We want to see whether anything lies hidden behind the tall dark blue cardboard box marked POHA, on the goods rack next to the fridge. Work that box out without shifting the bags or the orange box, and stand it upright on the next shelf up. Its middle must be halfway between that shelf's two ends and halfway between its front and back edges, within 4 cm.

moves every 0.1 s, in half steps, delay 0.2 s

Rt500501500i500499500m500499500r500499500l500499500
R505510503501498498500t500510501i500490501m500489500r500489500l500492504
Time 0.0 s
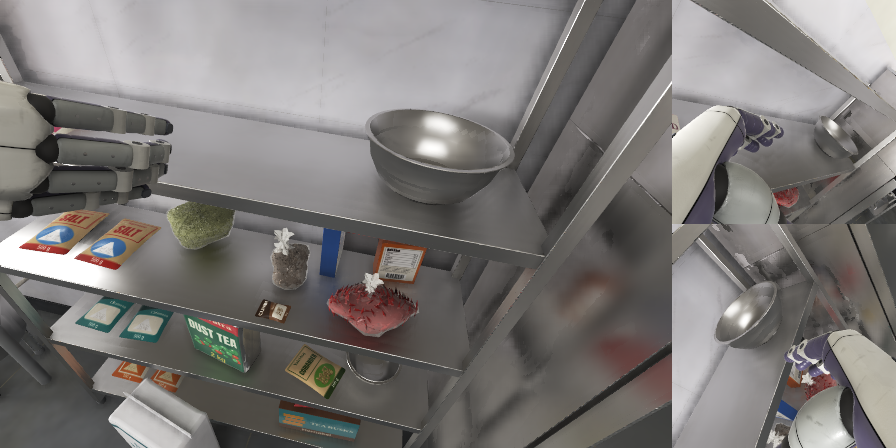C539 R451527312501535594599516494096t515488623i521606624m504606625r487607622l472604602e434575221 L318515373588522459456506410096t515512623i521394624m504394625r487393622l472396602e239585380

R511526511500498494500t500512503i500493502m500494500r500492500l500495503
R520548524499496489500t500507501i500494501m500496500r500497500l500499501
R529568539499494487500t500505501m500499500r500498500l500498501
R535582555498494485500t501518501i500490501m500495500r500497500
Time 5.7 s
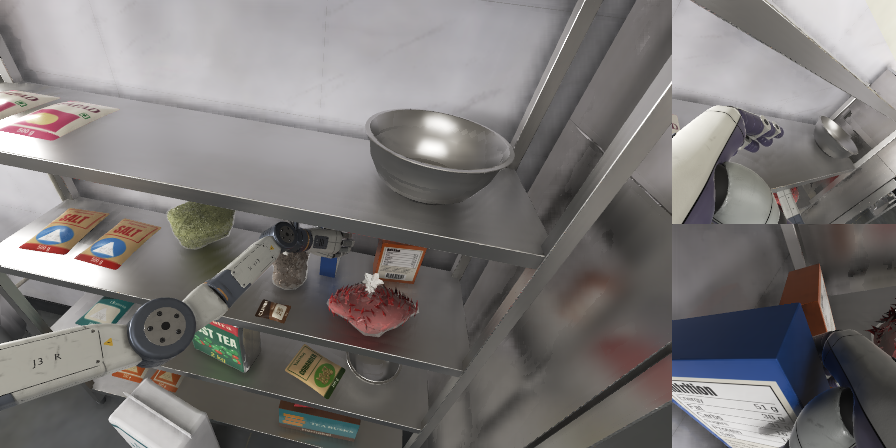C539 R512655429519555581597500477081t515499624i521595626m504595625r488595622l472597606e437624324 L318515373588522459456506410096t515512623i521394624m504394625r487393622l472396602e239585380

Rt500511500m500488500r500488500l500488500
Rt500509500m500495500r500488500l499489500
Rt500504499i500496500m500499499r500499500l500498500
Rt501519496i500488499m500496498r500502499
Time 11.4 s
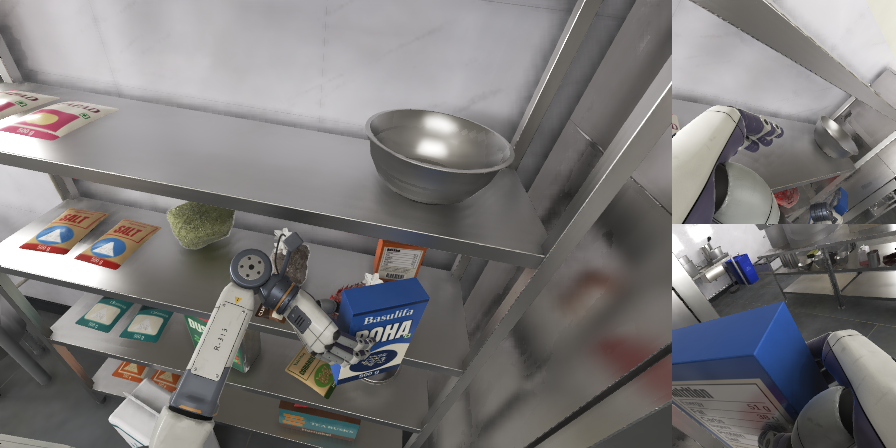C539 R524624332585547523528497404043t514519624i520577625m504577626r488577622l472577609e448636274 L318515373588522459456506410096t515512623i521394624m504394625r487393622l472396602e239585380

R543382485501506498500e526430528
R535382487e522432527
R524380488
R516376488501496498500
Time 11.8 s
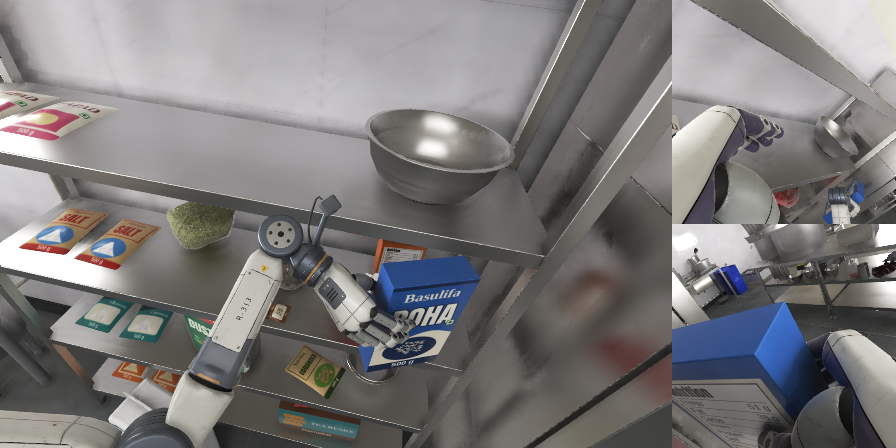C539 R534606328587547517521497402043t514519624i520577625m504577626r488577622l472577609e453623281 L318515373588522459456506410096t515512623i521394624m504394625r487393622l472396602e239585380

R503376488501492498500
R495376488501488498500
R486374490501482496500
R477376492501478496500e505450512
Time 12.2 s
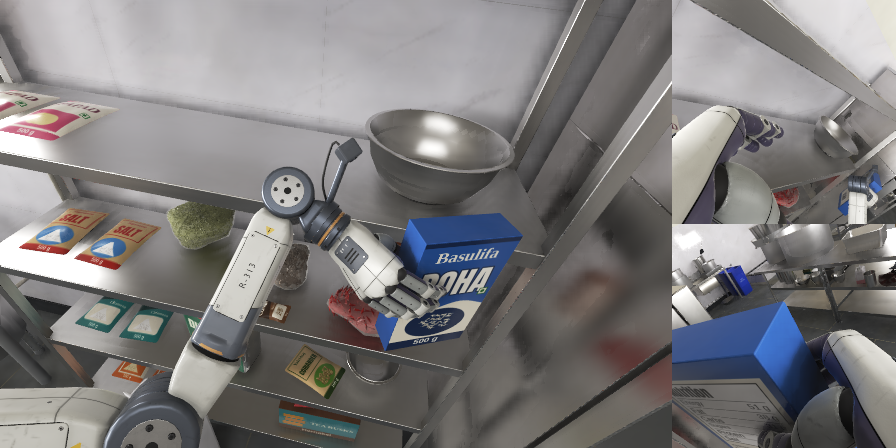C539 R538580326586547520524497403043t515519624i520577625m504577626r488577622l472577609e456612287 L318515373588522459456506410096t515512623i521394624m504394625r487393622l472396602e239585380

R467378493501472496500
R457384497501470498500
R449396503501464498500
R443406512501460498500
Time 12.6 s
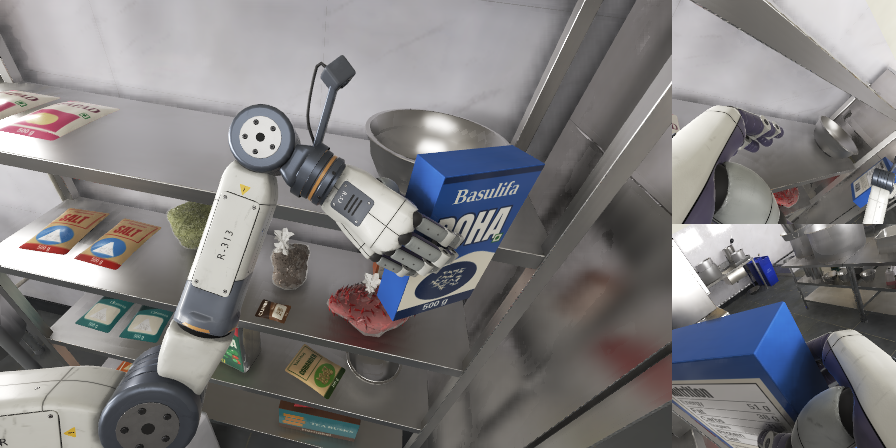C539 R534556325582547533539497408043t515519624i520577625m504577626r488577622l472577609e456602290 L318515373588522459456506410096t515512623i521394624m504394625r487393622l472396602e239585380

R441422519501458496500
R441434528501460496500
R444450533501462498500
R444460539501462498500e495482519
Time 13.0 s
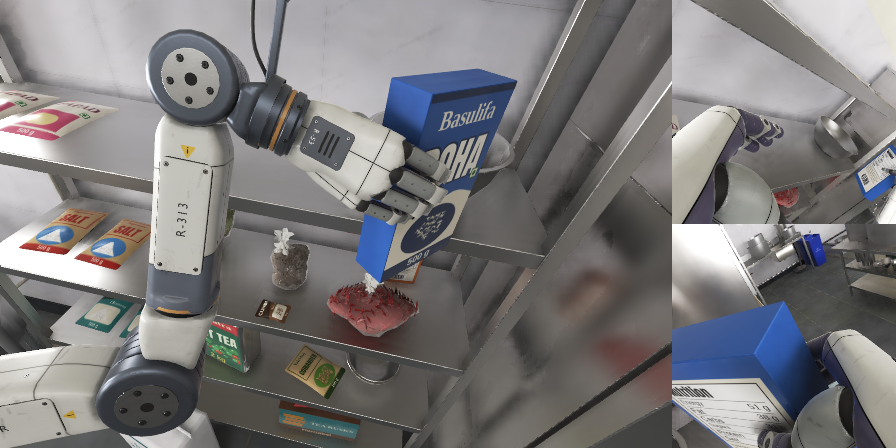C539 R523539328570546554562497422043t515519624i520577625m504577626r488577622l472577609e456595295 L318515373588522459456506410096t515512623i521394624m504394625r487393622l472396602e239585380

R446470546501464498500e495484517
R447476552501466498500l501498500e496486514
R448484556502468499500e496490515
R449490559502468501500
